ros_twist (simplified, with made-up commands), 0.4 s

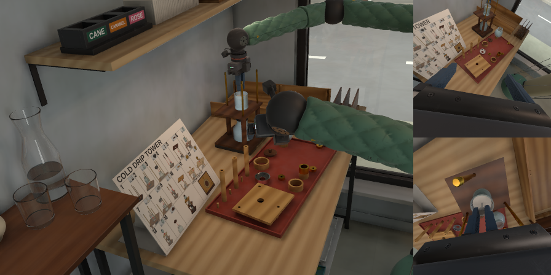R 939 -201 273, -1 0 -100, -42 -91 0, 13. L 760 486 431, 17 -75 -64, -97 -22 0, 110. Camera 710 1385 927, 21 -85 -49, -98 -20 -9

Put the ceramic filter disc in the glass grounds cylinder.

right_twist: {linear: {x: 0.001, y: -0.002, z: -0.024}, angular: {x: 0.00, y: 0.00, z: 0.00}}
right_gripper: {position: 0.007}
left_twist: {linear: {x: 0.000, y: 0.000, z: 0.000}, angular: {x: 0.00, y: 0.00, z: 0.00}}
left_gripper: {position: 0.110}
